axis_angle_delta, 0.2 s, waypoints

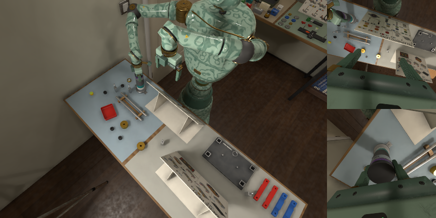R 405 -316 936, -1 0 -100, 56 83 0, 59. L 476 -2 1294, 0 0 -100, 0 100 0, 110. Base. Camera 924 343 1941, -38 -30 -87, -66 75 2

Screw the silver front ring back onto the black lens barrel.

right position: -0.1 0.0 0.0; rotation: 0.00 0.00 -1.00 27.5; gripper: 4.9
left position: 0.0 0.0 0.0
base: 0.0 0.0 0.0
